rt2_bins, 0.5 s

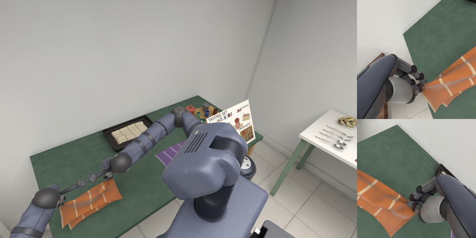R 527 5 988, 4 -1 -100, 99 -13 5, 0, tips 17 49 121, 26 48 124, 6 53 125, -10 43 56, -22 42 51. L 560 208 988, 3 -1 -100, -98 20 -3, 0, tips 20 -46 122, 29 -53 125, 5 -44 120, -10 -43 56, -22 -41 51. Base. Camera -37 272 1760, 49 -64 -59, -76 -65 7

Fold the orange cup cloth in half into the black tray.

0 134 70 131 127 128 151 255 128 128 128 128 128 128 128 128 128 128 128 128 128 128 128 117 71 131 129 128 151 255 128 128 128 128 128 128 128 128 128 128 128 128 128 128 128 128 128 128
